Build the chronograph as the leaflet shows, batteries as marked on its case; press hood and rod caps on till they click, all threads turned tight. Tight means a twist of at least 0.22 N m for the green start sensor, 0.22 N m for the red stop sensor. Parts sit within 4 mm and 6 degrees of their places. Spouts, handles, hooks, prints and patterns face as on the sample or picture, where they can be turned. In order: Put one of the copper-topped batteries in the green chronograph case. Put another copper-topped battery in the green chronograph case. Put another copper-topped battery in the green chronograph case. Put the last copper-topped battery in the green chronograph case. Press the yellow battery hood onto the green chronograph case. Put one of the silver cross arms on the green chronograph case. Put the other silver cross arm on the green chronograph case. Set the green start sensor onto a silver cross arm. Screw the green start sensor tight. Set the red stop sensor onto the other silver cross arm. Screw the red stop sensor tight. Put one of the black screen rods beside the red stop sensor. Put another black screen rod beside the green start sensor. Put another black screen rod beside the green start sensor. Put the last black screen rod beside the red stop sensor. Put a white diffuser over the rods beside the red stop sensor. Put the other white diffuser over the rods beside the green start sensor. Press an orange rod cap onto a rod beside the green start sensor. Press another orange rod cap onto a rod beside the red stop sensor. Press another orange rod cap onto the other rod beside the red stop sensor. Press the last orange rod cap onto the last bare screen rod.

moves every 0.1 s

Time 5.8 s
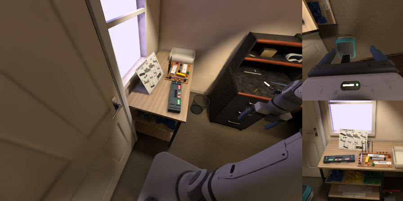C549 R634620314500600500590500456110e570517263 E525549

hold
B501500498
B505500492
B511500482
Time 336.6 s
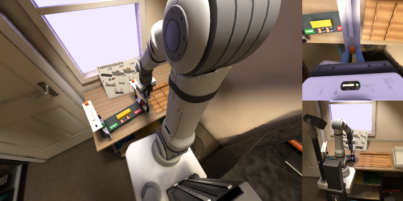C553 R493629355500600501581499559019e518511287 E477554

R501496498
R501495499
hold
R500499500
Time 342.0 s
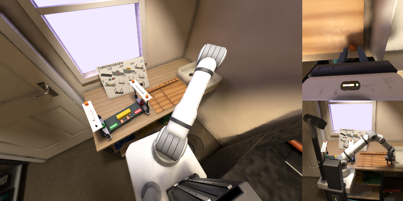C553 R599684409500600501587499549033e565560353 E477554

R500512499
R500507499
hold
hold
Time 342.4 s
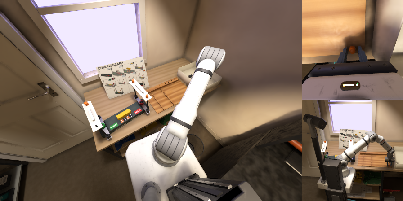C553 R599689409500600501587499549033e566563354 E477554

R500499500500500500467
hold
hold
hold
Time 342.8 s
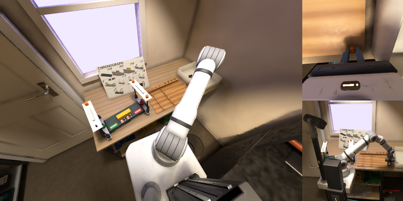C553 R599689409500600501587499549020e565563354 E477554

hold
hold
R500498500
R500491500
R499483499
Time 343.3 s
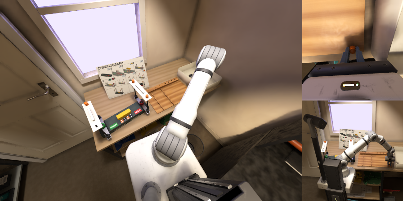C553 R599686409500600501587499549019e565561353 E477554

R494473495
R486468490500499500500
R474470481500498500500
R464475474499498500500
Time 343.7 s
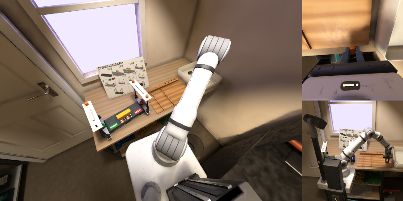C553 R591674403501600501586499550019e560550347 E477554

R459478470499498501500
R458479469500498501500
R458479469500498500500
R458478469499497500500
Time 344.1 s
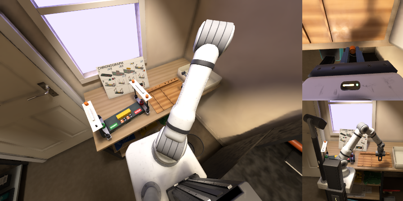C553 R573665390501600501585499553019e549535338 E477554

R458478469
R459479469500498501500
R458479469500498501500
R458478469499498501500
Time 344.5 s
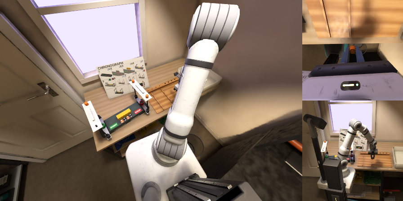C553 R554655377500600501583499556019e537524325 E477554

R458478469499497500500
R459479469
R459479469500498501500
R458478470500497501500
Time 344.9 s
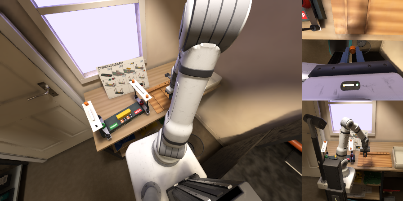C553 R536646363500600501581499559019e527516308 E477554

R458478470
R458478470499498500500
R458478469499498501500
R458479469499497501500
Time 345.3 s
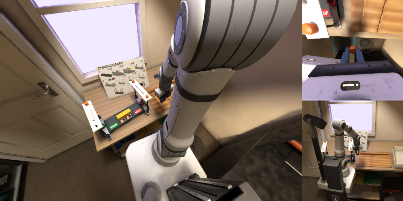C553 R520638352501600501579499561019e521511288 E477554

R458479470
R458478470500498501500
R458478470500497501500
R458478470
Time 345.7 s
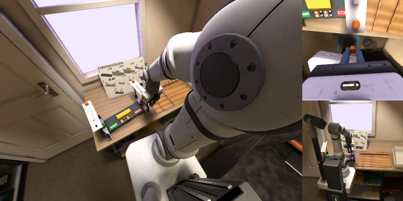C553 R500628337500600501577499564019e524511270 E477554

R457478470499498501500
R457478470499498501500
R456479471499497500500
R454481472
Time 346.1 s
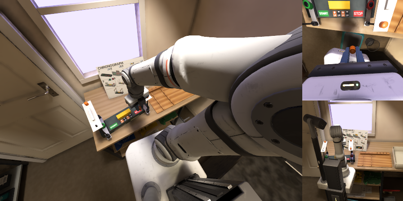C553 R482619324501600501574498567019e533513263 E477554

R451486475499498501500
R449490477499498501500
R446494479499497501500
R445497481
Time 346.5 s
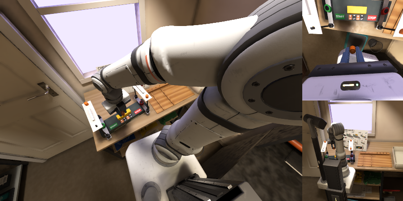C553 R460615315500600501572499569019e531512272 E477554

R444499483499498501500
R444499483500498501500
R445500483500498500500
R447501484500498500500
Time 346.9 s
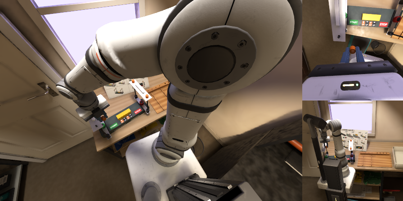C553 R437615307501600501570499571019e516511280 E477554

R456505488499498501500
R468508491
R483510495500499501500
R493510498
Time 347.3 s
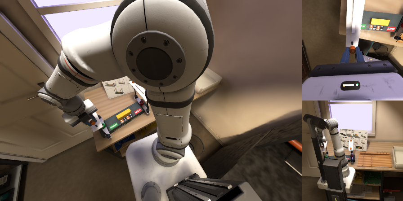C553 R426619304500600501569500573019e504513283 E477554

R499508500
R499504501
hold
R500500500
hold
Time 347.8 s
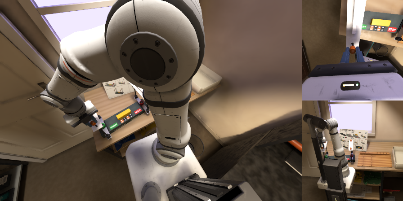C553 R426621304500600501569500573019e502513283 E477554

R500500500
hold
hold
hold
R500506501
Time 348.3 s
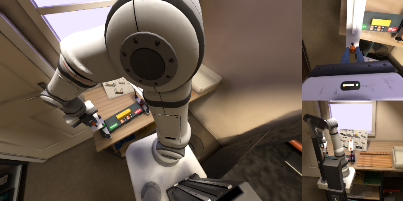C553 R426621304500600501569500573019e502513283 E477554

R499513502
R498516502
R499515501
R500515500
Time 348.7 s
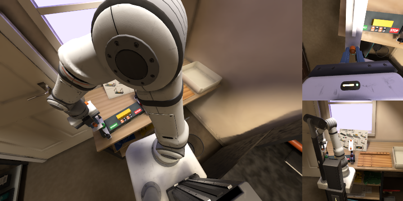C553 R425628305500600500569500573019e498514284 E477554

R500515500
R499513500
R500513500
R500514501
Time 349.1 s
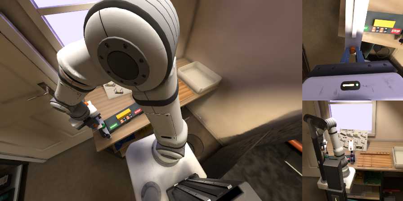C553 R424630305499600501569500573019e495515285 E477554

R501513501
R501508500
R502503499
R501499499
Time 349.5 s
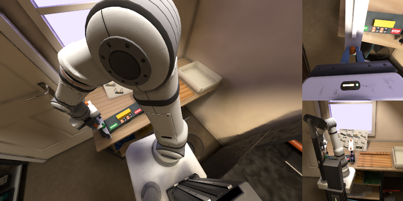C553 R425630305499600501569500573019e496514285 E477554

R501495499
R501495499
hold
hold
hold
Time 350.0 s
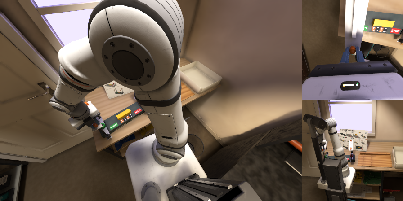C553 R425629305499600501569500573019e497514285 E477554

R501502500
R501504500499500499510
hold
R500501500
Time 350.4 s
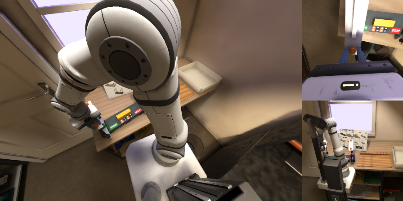C553 R425630305500600500569500573029e496514285 E477554

hold
R500499500
R500493500
R500486500500500500516
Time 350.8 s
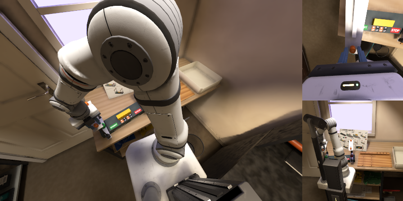C553 R425629305500600500569500573029e497514285 E477554

R502476499
R505468497
R512465495
R518467493
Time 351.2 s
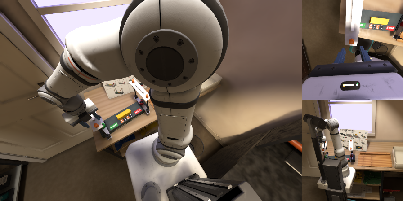C553 R429615303500600500569500573045e506512282 E477554

R517473494
R513480495
R508487497
R505492498
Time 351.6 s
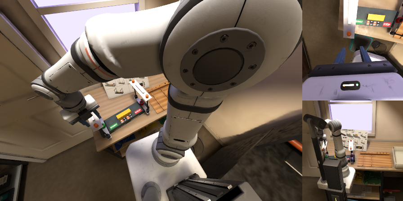C553 R434607301500600500569500573045e516511280 E477554

R503495499
hold
R500499500
hold
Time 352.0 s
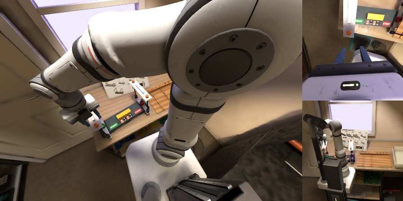C553 R434606301500600500569500573045e517511279 E477554

hold
hold
hold
hold
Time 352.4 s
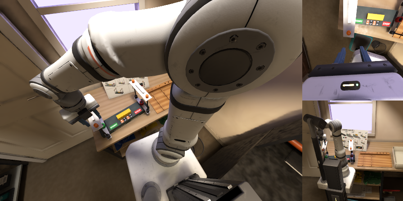C553 R434606301500600500569500573045e517511279 E477554

hold
hold
hold
hold
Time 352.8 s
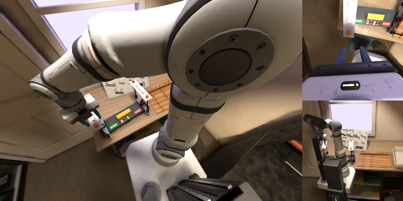C553 R434606301500600500569500573045e517511279 E477554

done
